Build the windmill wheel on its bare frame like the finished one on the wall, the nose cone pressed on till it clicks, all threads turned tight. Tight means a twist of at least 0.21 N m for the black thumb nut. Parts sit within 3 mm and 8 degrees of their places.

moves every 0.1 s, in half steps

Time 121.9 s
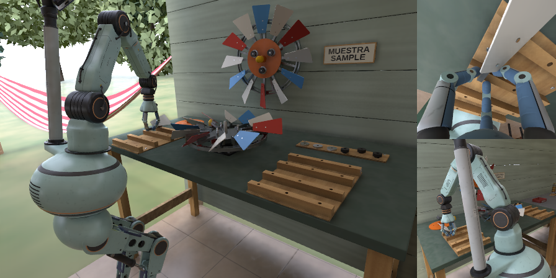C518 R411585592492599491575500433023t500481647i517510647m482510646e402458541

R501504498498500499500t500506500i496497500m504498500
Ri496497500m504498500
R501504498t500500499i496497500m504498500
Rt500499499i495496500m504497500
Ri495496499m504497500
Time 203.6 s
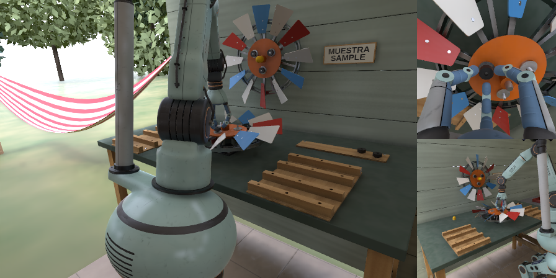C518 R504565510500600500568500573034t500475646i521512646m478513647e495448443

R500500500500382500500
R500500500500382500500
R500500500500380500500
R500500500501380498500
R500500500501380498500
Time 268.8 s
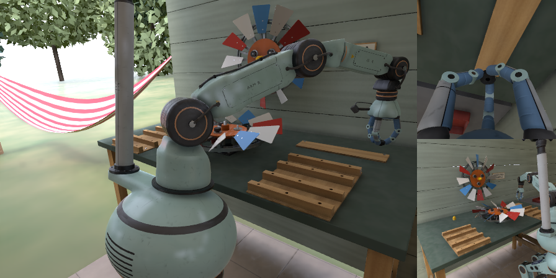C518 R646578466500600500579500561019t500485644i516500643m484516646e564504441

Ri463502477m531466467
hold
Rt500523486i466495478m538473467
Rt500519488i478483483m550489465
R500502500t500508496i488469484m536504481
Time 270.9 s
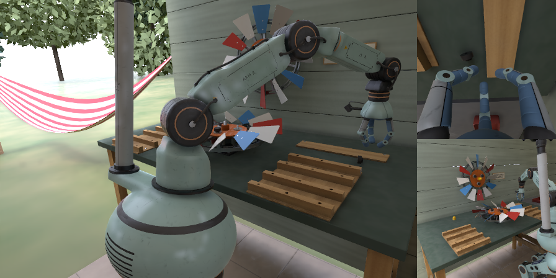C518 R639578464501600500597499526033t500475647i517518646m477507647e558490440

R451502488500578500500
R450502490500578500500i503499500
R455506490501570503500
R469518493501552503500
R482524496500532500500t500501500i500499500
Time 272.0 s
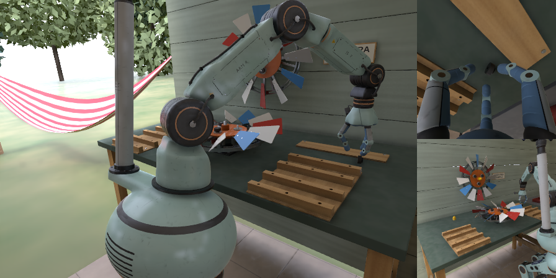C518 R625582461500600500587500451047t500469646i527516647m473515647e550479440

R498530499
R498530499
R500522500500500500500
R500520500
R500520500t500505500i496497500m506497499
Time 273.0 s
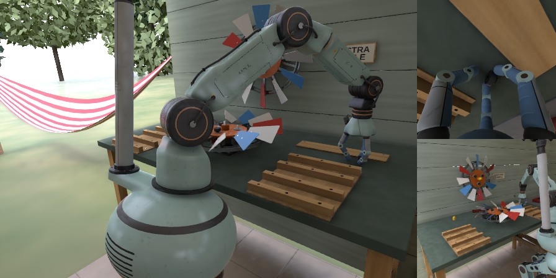C518 R625591461500600500587500451032t500476646i521512647m479512646e553483441

Rt500504499i494497498m506497498
Rt500510496i485492493m514493493
Rt500512495i477490488m522491489
Rt500509496i480491490m519492491
Rt500491504i501505502m499505502
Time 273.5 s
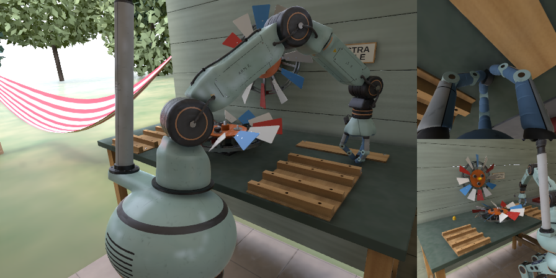C518 R625591461500600500587500451017t500490641i519504645m481504644e553483441

Rt500486507i503507503m499509503
R500498500t500486506i503507503m499510503
R500488500t500495502i500506501m500507501
R499480502503502503500t500500499i498505500m501504501
R493482506512506515500t500502499i498502499m501500499
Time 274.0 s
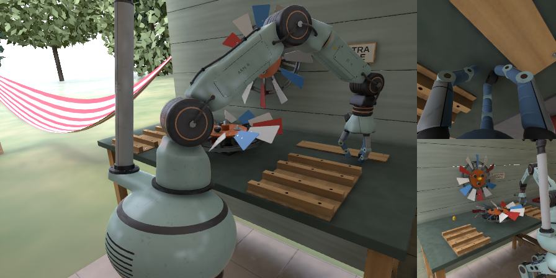C518 R624588461498600502586503450034t500477647i521514648m479515648e553482440

R486488510524512528500i498499499m501498499
R483494511529516536500i498498499m502496499
R482498513530516541500i498498499m502497499
R482498515531516542500i497498499m502497499
R482500515531514543500
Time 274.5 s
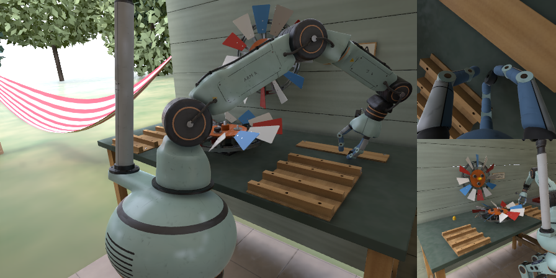C518 R618586466466589530570545445031t500477646i521512647m479511647e561492434

R488504510529510543500i497498499m503499499
R494510504531508542500m503499499
R501514498534504540500
R504516495531502537500i497499499m504499499
R502520494521500525500
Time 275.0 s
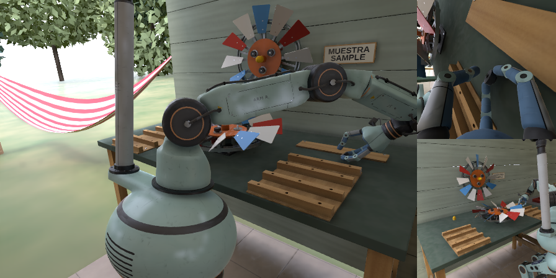C518 R617588467441561553545579459030t500478646i520511647m480511647e572519426

R501520496511500511500m504500499
R504514495i496499499
R509508493
R507506494
hold
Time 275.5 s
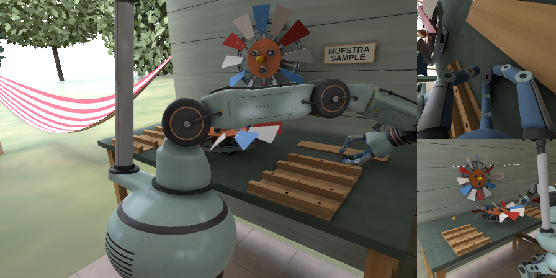C518 R618590466439557555543582462029t500478646i520510647m480511647e574529424

hold
R500500500m504501499
Ri496501499
Ri495501499
hold
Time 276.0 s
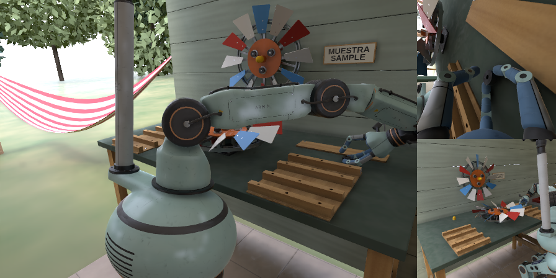C518 R618590466439557555543582462029t500477646i520511647m480511647e574529424

Rt500494500i501504499m499504499
Rt500490500i505507499m494507499
R500498500i507507498m493508499
Ri507507499m492507500
Ri507506500m493506500
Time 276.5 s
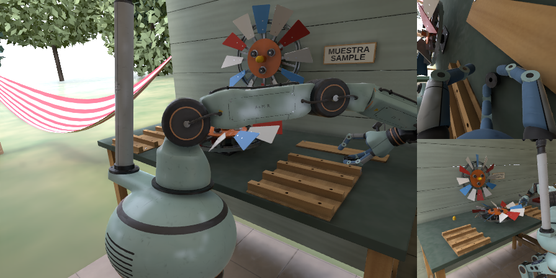C518 R618590466439558555543582462044t500468646i525516645m476515645e574529424

Ri506505501m494506501
R501500498m494505501
R501490498i505504502m495505502
R502478501498500499500i504503502m495504502
R502470501491500490500i500499501m499500501
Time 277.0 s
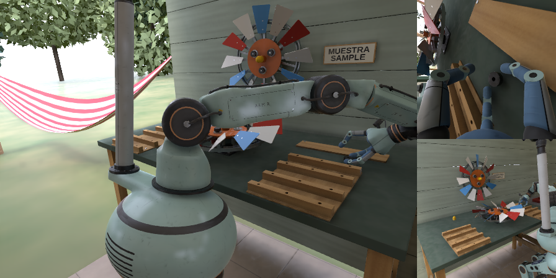C518 R619587465440559554544581460055t500468646i531520646m469520646e574527424

R500472500482500480500i498497500m502497500
R500478500471500468500i497496500m503496500
R500484500462500458500m503497500
R500484500457500454500
R500486500457500454500
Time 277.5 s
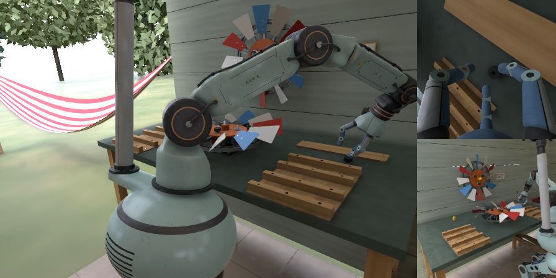C518 R619583465465589531566547440049t500468646i528516646m472516646e564496432

R500488500459500455500
R500488500459498455500
R500490500463498461500
R501492503471500468500
R501496503485500482500
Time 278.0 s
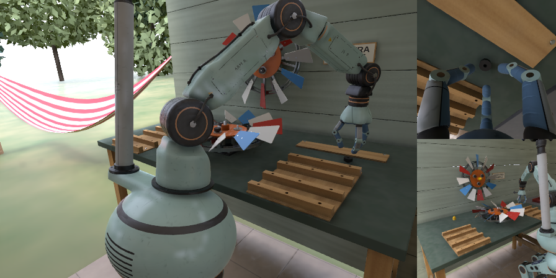C518 R620580464499600501575502433049t500468646i528516646m472516646e549478440

hold
hold
hold
hold
R497516501t500502499i497499499m503498499
R495530502t500509497i488494496m511493496
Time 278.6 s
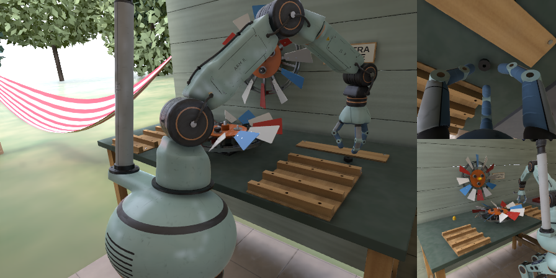C518 R620581464500600500575500433049t500468646i528516646m472516646e548477441

R495534502t500503500i495498499m505497499
R495532502t500510498i488493496m512493496
R497528501t500497502i505502502m495503502
R500524500t500502501i500500502m500500502
R500516500t500501502i501501503m499501503
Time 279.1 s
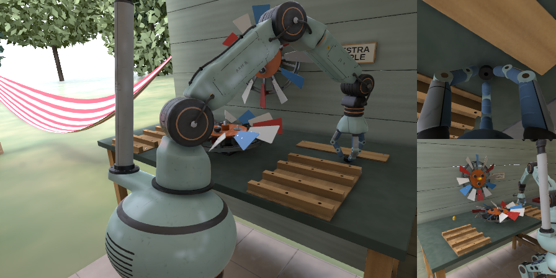C518 R619590464500600500575500433035t500474646i521512645m478512645e550480442

Ri498499501m502499501
R500502500t500504500i497498500m503498500
Rt500505500i496498500m504498500
R500500500t500505500i496498500m504498500
Rt500500501i501500500m504498500
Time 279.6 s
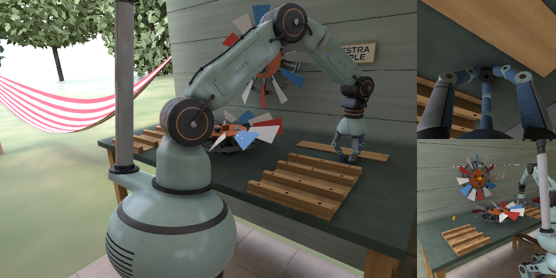C518 R619591464500600500575500433026t500479647i518511647m482511647e550481442

Rt500506497i493495496m507496496
Rt500518490i478486486m522487486
Rt500528483i467481475m532481475
Rt500522488i473484482m525485483
Ri474484483
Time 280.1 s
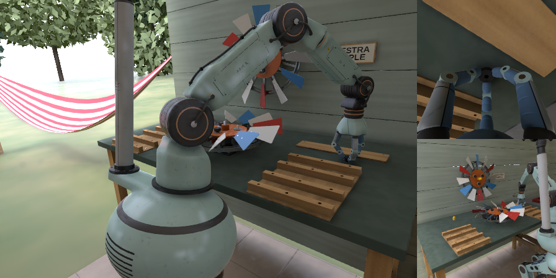C518 R619591464500600500575500433021t500481646i516510645m485510645e550481442

Ri475484483m524484483
hold
R500496500
R500478500
R500458500
R500450500
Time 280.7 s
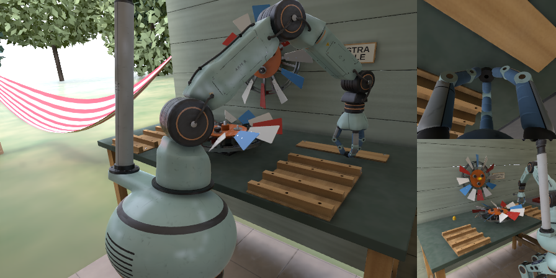C518 R619585464500600501575500433022t500481646i516510645m485510645e549478442

R500452500
R500470500
hold
hold
hold
Rt500522488i476483483
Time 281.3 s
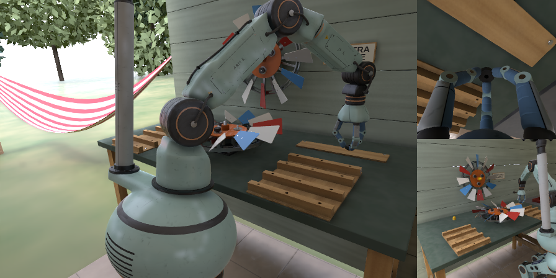C518 R619580464500600500575500433022t500481646i516510645m485510645e547476441

hold
hold
R500474500498486499500
R500444500498470499500
R497418501500454500500
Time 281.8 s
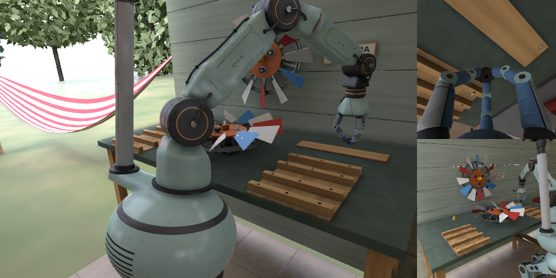C518 R619572464500600500584499446022t500481646i516510645m485510645e545473440

R492406505500440500500
R473412516500422500500t500525486i472481480m527481480
R451426529499406502500t500528483i469479476m530480476
R427458541499398502500t500530481i466478472m532478472
R410482552500390500500
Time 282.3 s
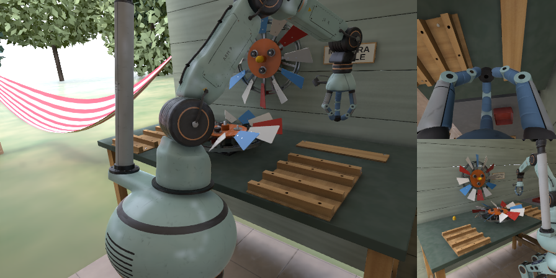C518 R606553472500600500597500526021t500481646i516510645m485509645e533463439

R403496556500390500500
R403498556500390500500i468478473
R403500556500390500500
R400500557499388502500
R401500555499388502500
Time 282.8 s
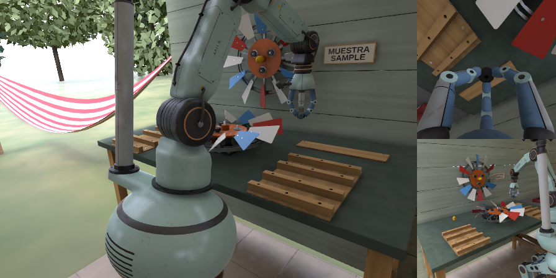C518 R582553486500600500536500593021t500481646i516510645m485509645e517454441

R402500557500388500500
R399500559500388500500
R403498556499390502500
R403498556499390502500
R400500557502388501500
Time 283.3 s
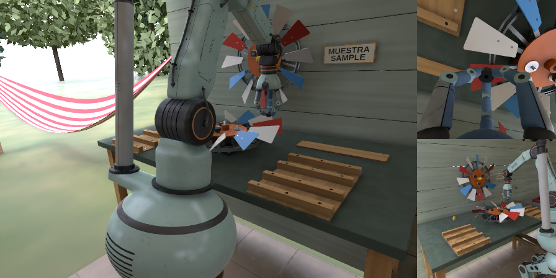C518 R552553503501600499429501570021t500481646i516510645m485509645e507451441

R400500557502388501500t500530480i468477473
R403500554499390502500
R408500551499396502500
R419502545502410501500
R443514532502438501500
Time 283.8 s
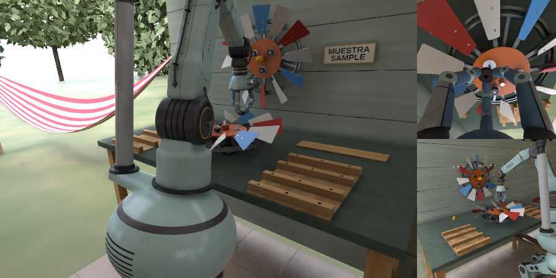C518 R528554516501600500401501484021t500481645i516510645m485509645e501450444

R470524517501466503500
R488518508499484502500
hold
hold
hold
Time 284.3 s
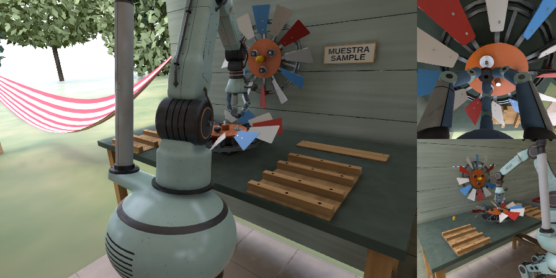C518 R526557518500600499404500474021t500481645i516510645m485509645e501451447

hold
Ri469476473m532478473
hold
hold
R500518500
R499534497
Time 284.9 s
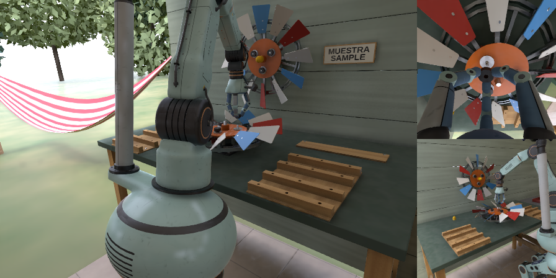C518 R526558518500600500403500474021t500480646i516509645m485509645e501451448

R499536497
R499528497
R500518500
R500514500502494501500
R500516500502466501500
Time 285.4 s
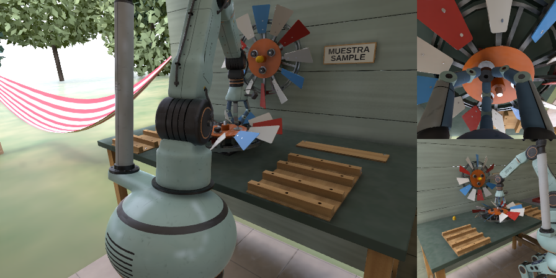C518 R526565517500600500404500472021t500480646i516509645m485509645e502453450

R500516500501440498500
R500510500501454498500
hold
R502502501500498500500
hold
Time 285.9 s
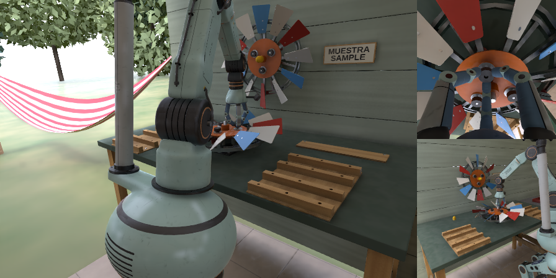C518 R525567517500600500416500445021t500481645i516509645m485509645e502453451

R502502501500508500500
R502502501499546502500
R502502501499588502500i468477474m530478474
R502502501500608500500
R502502501500612500500
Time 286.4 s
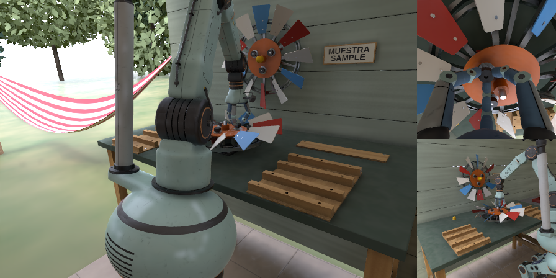C518 R526567518500600500400500495021t500481645i516509645m485509645e502454451

R503502499499614502500
R503502499499610502500
R503502499499612502500
R503502499500612500500
R503502499500614500500
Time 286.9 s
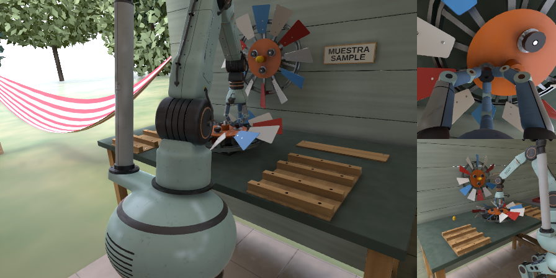C518 R526567518500600500445500584021t500481645i517510645m485509645e503454452

R501502498500612500500
R501502498499612502500
R501502498499610502500
R501502498500612500500
R501502498500612500500
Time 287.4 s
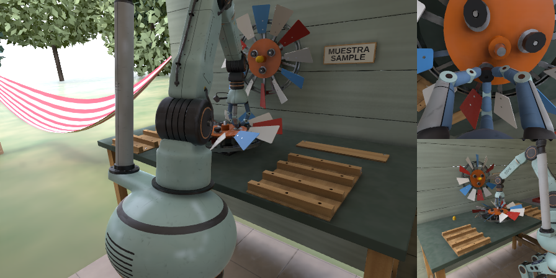C518 R526567517500600500544500590021t500481645i516509645m485509645e503454452

R501502498500612500500
R501502498500610500500i468477473m529477474
R498502499500610500500
R498502499500610500500
R500502500500612500500
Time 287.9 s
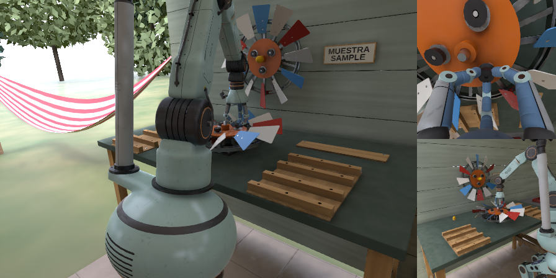C518 R526567517500600500600500507021t500481645i516509645m485509645e503454451

R500502500500610500500
R500502500500612500500
R500502500500612500500
R499502502500612500500
R499502502500610500500t500524487i475482482m524483483
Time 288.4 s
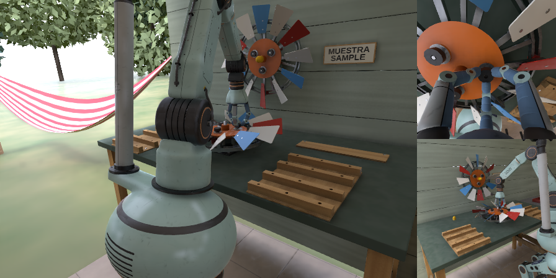C518 R526567517500600500565500424021t500480645i516509645m485508645e503453451

R499502502500610500500t500509496i491493495m509493495
R499502502499606502500t500499500i501500500m499500500
R499502502499564502500t500497500i503501500m498501500
R502502501500524500500i502501500
hold
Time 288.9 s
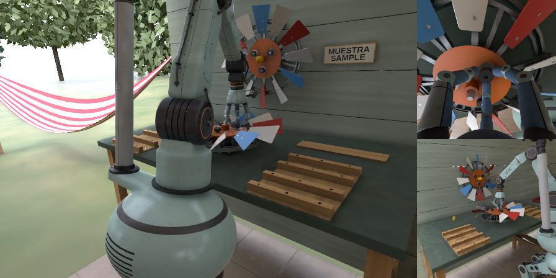C518 R526567517500600500490500401027t500477646i519510645m482511646e503454451

hold
R499490502500454500500
R501482503500408500500
R502486501501392498500t500501500
R500496500501390498500i501500500m498501500
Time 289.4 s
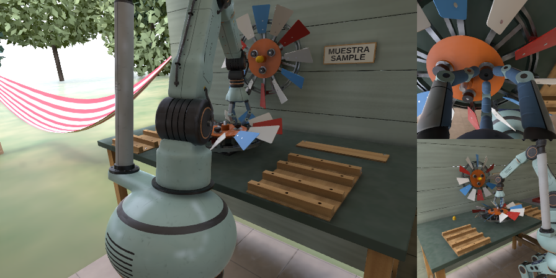C518 R526565517500600500543500410028t500477645i519511646m482510645e502453450

R498500499500390500500t500499501i502501501
R500500500500390500500t500498501m497502501
R500500500500392500500i502502501
R500500500500392500500t500498500m498501501
R500500500500388500500
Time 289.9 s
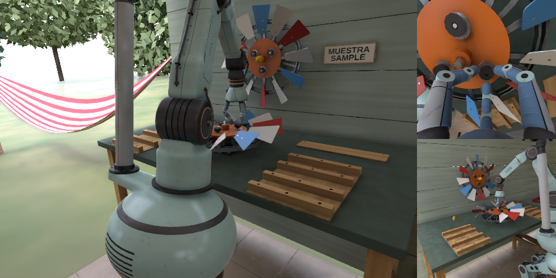C518 R526565517500600500600500491033t500476646i521512647m479512646e502453450

R500500500501390498500t500499500m499501500
R500502500501392498500
R500500500500392500500
R500500500500390500500
R500500500500390500500
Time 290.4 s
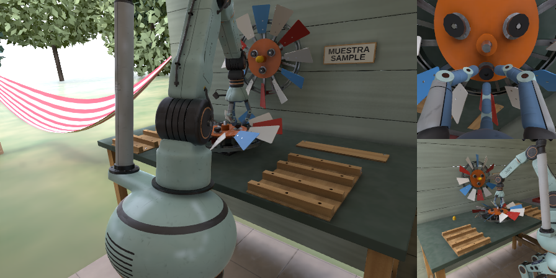C518 R526565517500600500559500581034t500475646i522513647m478513646e502453450

R500500500500390500500
R500500500500388500500
R500500500501390498500
R500500500501390498500
R500500500500390500500
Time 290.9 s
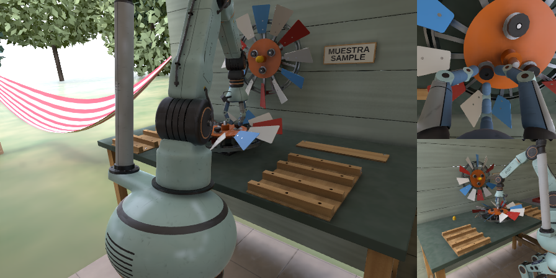C518 R526565517500600500459500591034t500475646i522513647m478513646e502453450

R500500500500392500500
R500500500501390498500
R500500500501390498500
R500500500500390500500
R500502500500390500500t500504500i496497500m504498500
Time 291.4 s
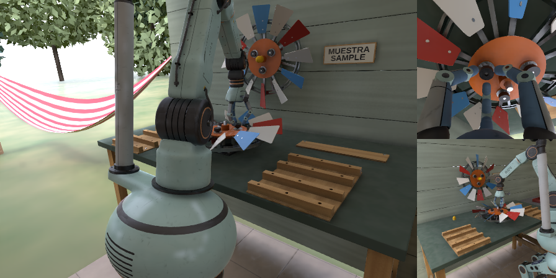C518 R526565517500600500401500511034t500475646i522513647m478513646e502453450

R500506500501392498500
R500512500501398498500t500504500i496497500m504498500
R500510500500436500500t500504500i495498500m504497500
R500504500500478500500t500499500i499500500m500499500
Rt500511495i485491492m515491492
